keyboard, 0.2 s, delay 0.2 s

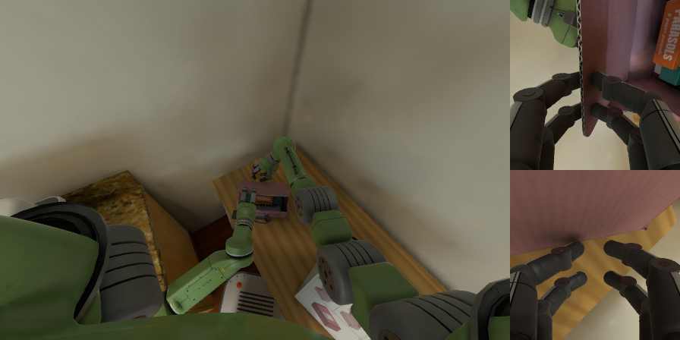R 20 742 509, -42 91 4, -90 -42 10, 19, tips 19 -18 146, 18 17 147, -18 17 147, -18 -17 147. L -20 628 341, 10 34 94, -4 94 -34, 0, tips 19 1 145, 18 -13 146, -18 -11 146, -18 2 144. Base. Camera 852, 0 80 59, 100 0 0

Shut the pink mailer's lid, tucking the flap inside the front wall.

R> f1 s1 x14 thumb 0 2 1 index 0 -3 0 middle 0 -3 0 ring 0 3 0 L> d1 f1 s1 i4 thumb 0 1 0 middle 0 -1 0 ring 0 1 0
